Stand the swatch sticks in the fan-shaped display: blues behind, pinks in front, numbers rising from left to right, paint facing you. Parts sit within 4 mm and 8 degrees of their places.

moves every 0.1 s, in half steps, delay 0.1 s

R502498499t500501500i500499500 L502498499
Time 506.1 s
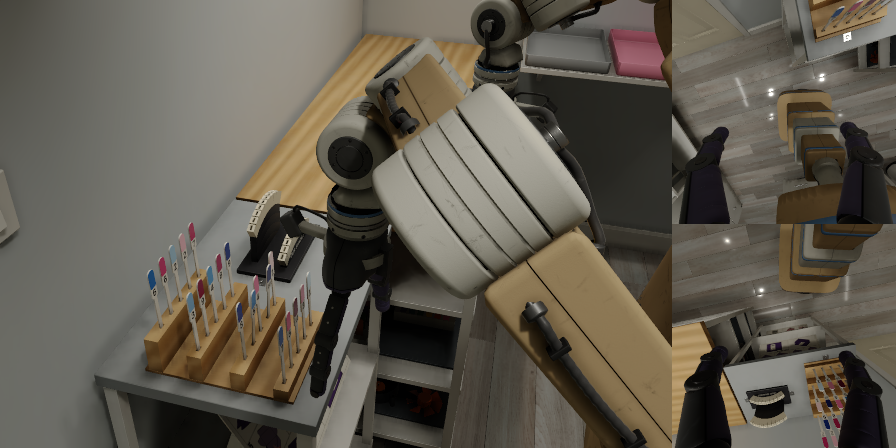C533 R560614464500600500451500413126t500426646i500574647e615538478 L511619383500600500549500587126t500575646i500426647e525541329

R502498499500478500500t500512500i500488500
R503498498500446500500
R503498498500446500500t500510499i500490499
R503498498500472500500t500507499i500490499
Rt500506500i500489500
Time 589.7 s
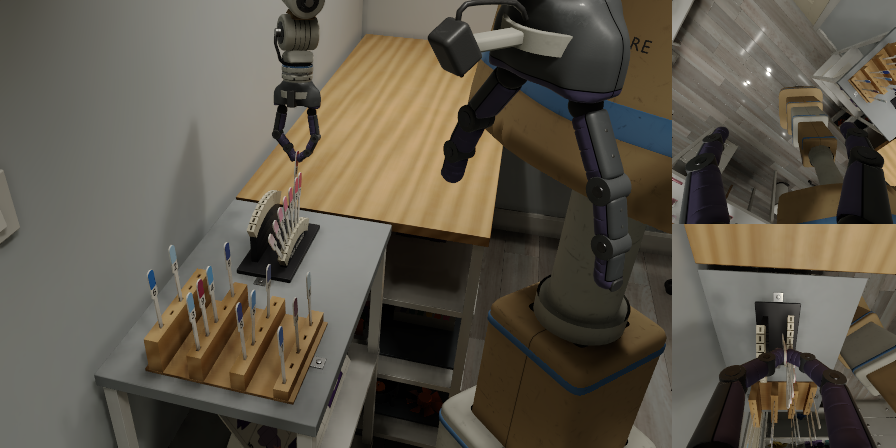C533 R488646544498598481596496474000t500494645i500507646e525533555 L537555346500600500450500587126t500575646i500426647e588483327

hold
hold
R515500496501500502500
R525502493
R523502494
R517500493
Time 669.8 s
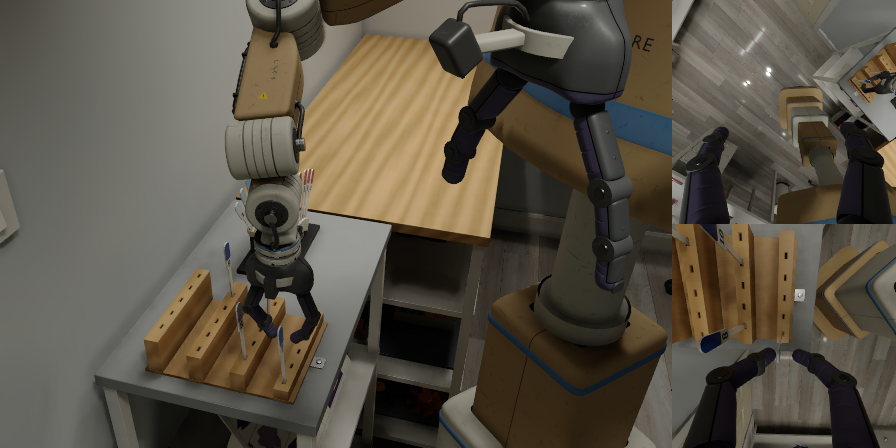C533 R488658428502600507596500473018t500482646i500517646e491555466 L537555346500600500450500587126t500575646i500426647e588482327

R503496503
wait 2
R502498501
Rt500504500i500496500
hold
Rt500504500i500496500
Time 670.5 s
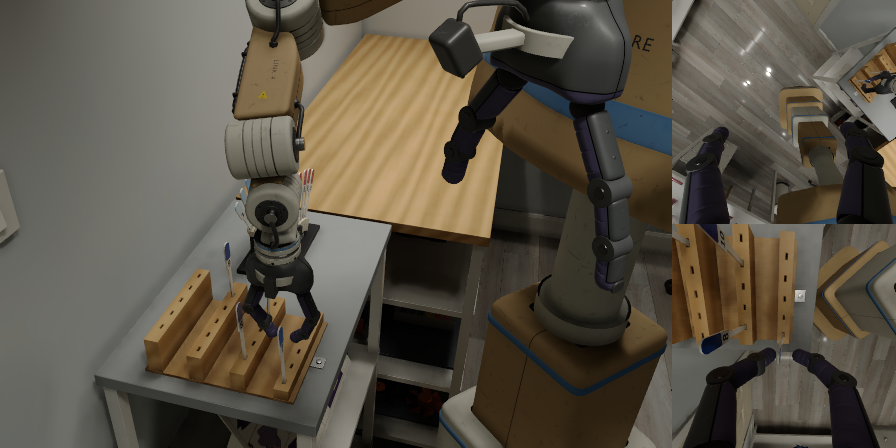C533 R488658429502600507596500473015t500485646i500516646e491555466 L537555346500600500450500587126t500575646i500426647e588482327

Rt500504500i500496500
Rt500504500i500496500
Rt500504500i500496500
Rt500504500i500495500
Rt500504500i500495500
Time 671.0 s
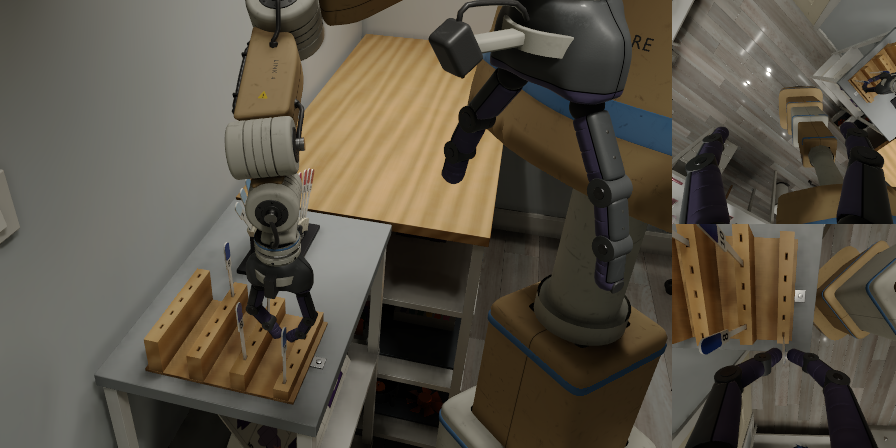C533 R488658429502600507596500473004t500490646i500511646e491555466 L537555346500600500450500587126t500575646i500426647e588482327

Rt500504500i500495500
Rt500502499i500495498
Rt500508496i500486493
Rt500513492i500479487
R502486501t500515492i500478487
R502468501t500515492i500478488
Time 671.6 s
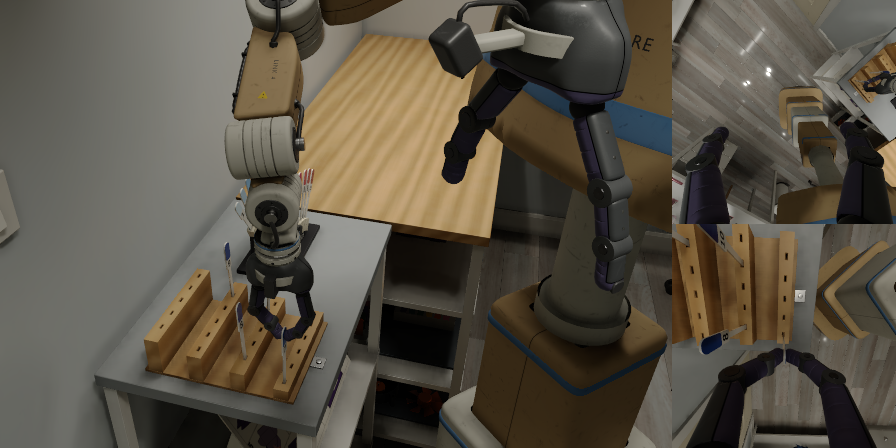C533 R488658429502600507596500473000t500493645i500506646e491555466 L537555346500600500450500587126t500575646i500426647e588482327

R502452506
R503442510e485460512
R500438531
R498442561498500501500
R497450586496500499500
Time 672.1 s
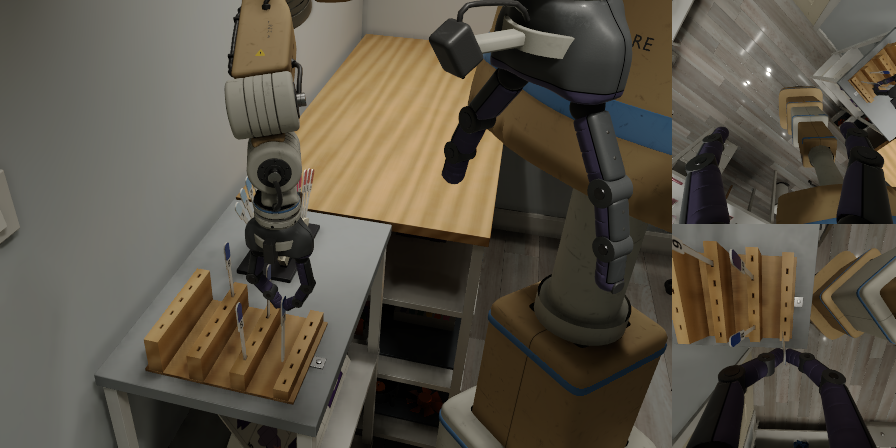C533 R488645433501600507596501473000t500494645i500506646e487547472 L537555346500600500450500587126t500575646i500426647e588482327

R496456601496500499500
R496462605496500499500
R494464607496500499500
R494464607496500499500
R491464604496500501500
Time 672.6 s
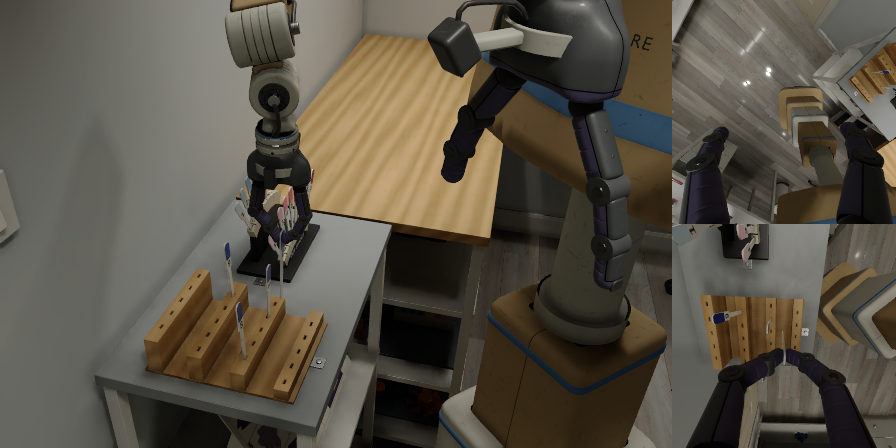C533 R486634460501600501596499473000t500494645i500506646e484539502 L537555346500600500450500587126t500575646i500426647e588482327

R486464601496500501500
R482464602494500500500
R481466603494500500500
R481466603494500500500
R484470602494500502500
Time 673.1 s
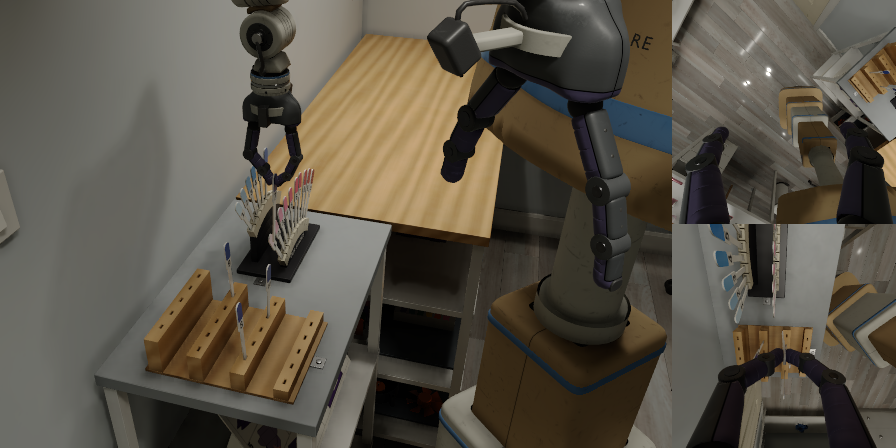C533 R481625488501600495596498473000t500494645i500506646e498534533 L537555346500600500450500587126t500575646i500426647e588482327

R490476606496500501500
R495486609496500501500
R504496607496500501500
R511504607496500501500e564508536
R513508608496500501500e556512530
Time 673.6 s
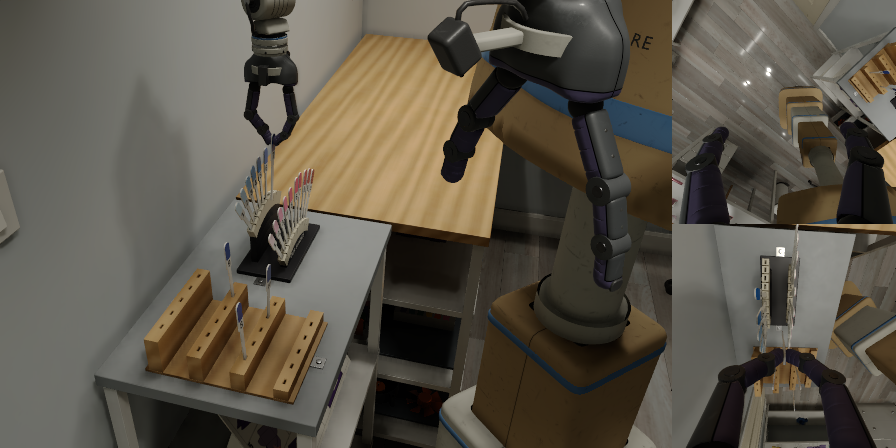C533 R480622520500599489596497473000t500494645i500506646e522533553 L537555346500600500451500587126t500575646i500426647e588483327

R512514596
R505520579
R500526552
R496530524
R495522505
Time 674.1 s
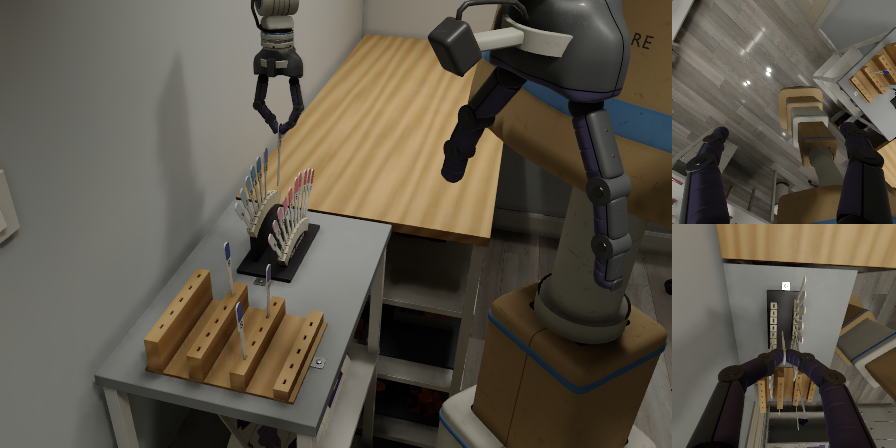C533 R480628538500599488596496473000t500494645i500506646e527534556 L537555346500600500450500587126t500575646i500426647e588483327

R500508500
R504498499
hold
hold
hold
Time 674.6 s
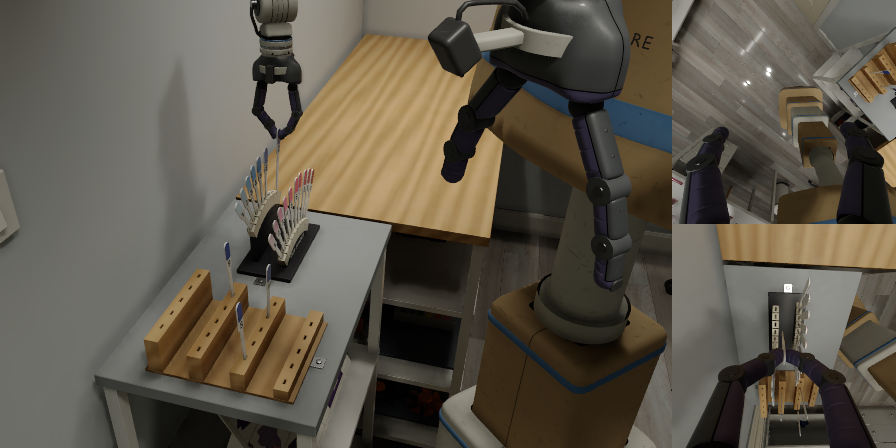C533 R480630538500599488596497473000t500494645i500506646e526534556 L537555346500600500451500587126t500575646i500426647e588483327

hold
R503496495
R503496495
hold
hold
R492498502
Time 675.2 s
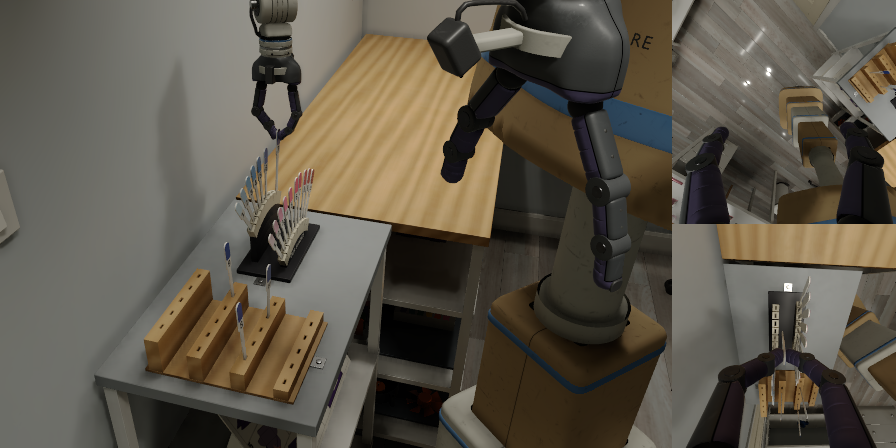C533 R480630538500599489596497473000t500494645i500506646e526534555 L537555346500600500450500587126t500575646i500426647e588483327

R485500504
R485502504
R490502503500498500500
R498502501
R502504499500500500500
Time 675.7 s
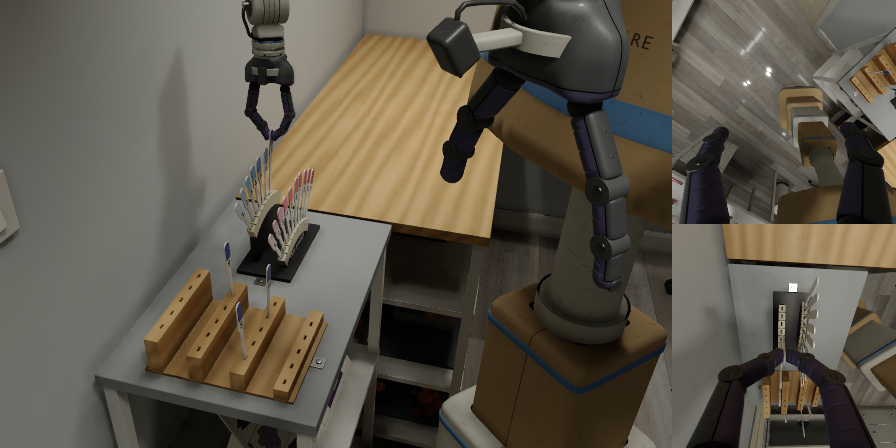C533 R476632539501599488596496474000t500494645i500506646e522534554 L537555346500600500450500587126t500575646i500426647e588483327

R503504497
R503504497
R503506497
R501506498
R504504499
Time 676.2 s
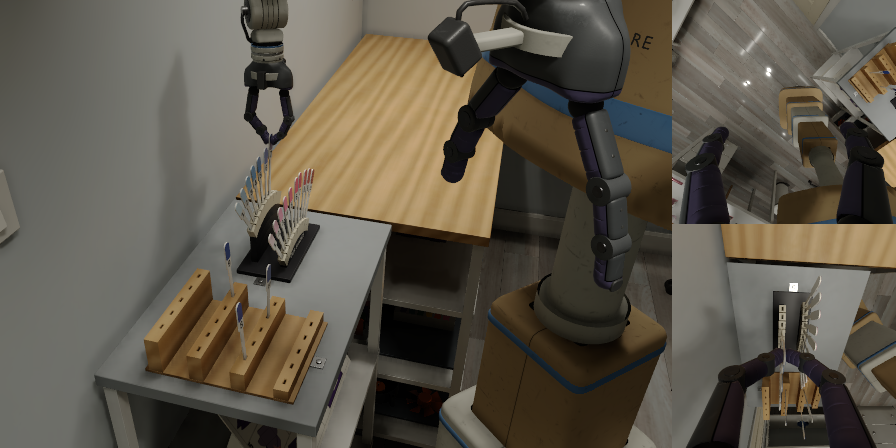C533 R476634538501599488596496474000t500494645i500506646e521534553 L537555346500600500450500587126t500575646i500426647e588483327

R504500499
R504496499
hold
R504498499
R501506498
R503516495
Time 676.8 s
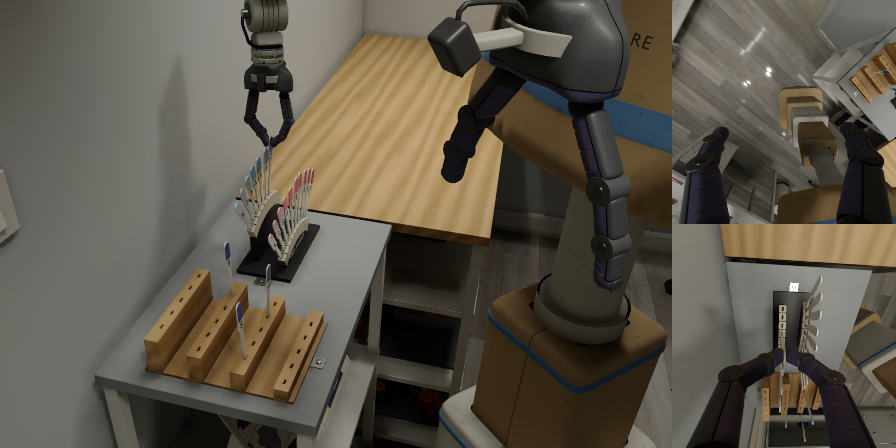C533 R476635538501599488596496474000t500494645i500506646e521534553 L537555346500600500451500587126t500575646i500426647e588483327

R503518495
R501512496t500511494i500484492
R503504497t500504499i500494498
R504500499t500499500i500501500
Rt500497500i500503500
